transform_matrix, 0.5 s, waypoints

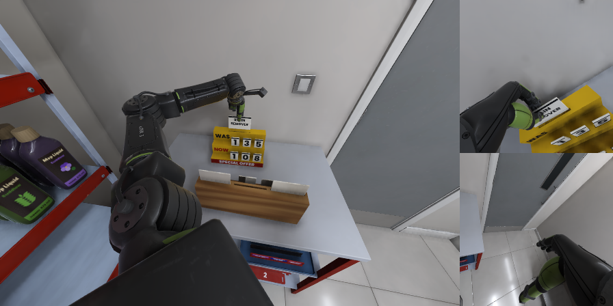R 406 -228 500, 0 0 -100, 100 0 0, 96, tips 15 -12 123, 21 106 124, 4 106 125, -13 107 122, -28 104 102. L 470 602 221, 7 7 -100, -65 -76 -10, 0, tips 15 -39 124, 24 -53 126, 6 -54 125, -10 -43 56, -22 -42 51. Base. Head 57 41. Camera 68 72 579, 41 63 -66, 84 -55 0
right matrix: 0.001 1.000 -0.002 0.406 1.000 -0.001 0.000 -0.228 0.000 -0.002 -1.000 0.500; gripper: 0.096; thumb: 0.015 -0.012 0.123; index: 0.021 0.106 0.124; middle: 0.004 0.106 0.125; ring: -0.013 0.107 0.122; little: -0.028 0.104 0.102
left matrix: 0.760 -0.646 0.067 0.470 -0.650 -0.757 0.068 0.602 0.007 -0.095 -0.995 0.221; gripper: 0.000; thumb: 0.015 -0.039 0.124; index: 0.024 -0.053 0.126; middle: 0.006 -0.054 0.125; ring: -0.010 -0.043 0.056; little: -0.022 -0.042 0.051
base: 0.000 0.000 0.000
head: 0.991 0.719

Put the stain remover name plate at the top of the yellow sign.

right matrix: 0.001 1.000 -0.001 0.406 1.000 -0.001 0.001 -0.228 0.001 -0.001 -1.000 0.500
left matrix: 0.776 -0.628 0.066 0.472 -0.631 -0.772 0.073 0.604 0.005 -0.099 -0.995 0.206; thumb: 0.017 -0.048 0.121; index: 0.023 -0.048 0.124; middle: 0.006 -0.052 0.123; ring: -0.010 -0.042 0.056
head: 0.989 0.719
